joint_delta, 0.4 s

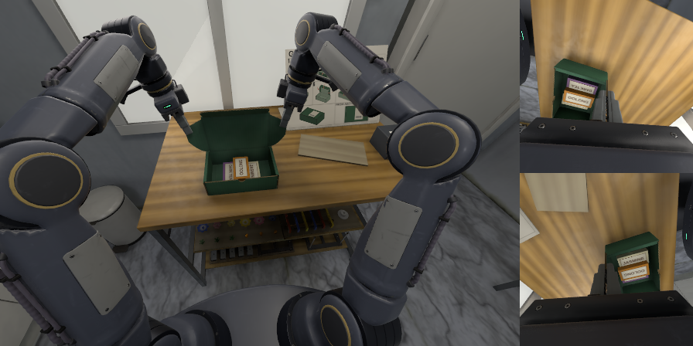R joints -6 29 19 54 -19 97 -56, 531 -150 166, 7 20 -98, -97 25 -1, 2. L joints -25 31 -14 53 -2 96 -64, 533 132 166, 6 -20 -98, 97 24 1, 2. Torso joints 273. Base. Camera 51 -11 486, 66 -9 -74, -14 -99 0

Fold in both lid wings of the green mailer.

R476452471575504443686498 L449460466573484446688498
